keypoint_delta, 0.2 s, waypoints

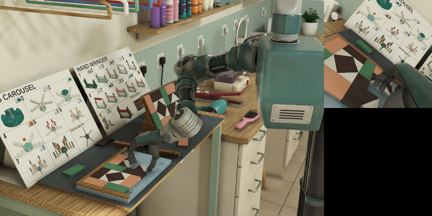R -60 680 1345, -22 97 10, -88 -24 41, 46, tips 15 15 124, 24 76 125, 6 75 125, -10 40 63, -22 40 57. Base. Camera 1609, 0 34 94, 100 -1 0

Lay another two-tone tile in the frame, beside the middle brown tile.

R487501506493498502502500498t500502500i500499500m500500500r500500502l501499503 B500500500
